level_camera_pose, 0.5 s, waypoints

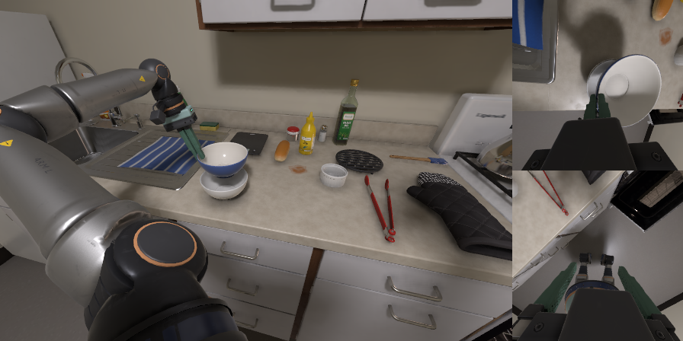R 309 122 116, 0 100 0, 52 0 -85, 80. L -169 287 512, 30 95 1, 95 -30 3, 3. Camera 1343, 0 55 83, 100 0 0
R577531279500600500552500415080 L458572378530595501595470503003

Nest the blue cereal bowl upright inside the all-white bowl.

L457580377531595501595469503000
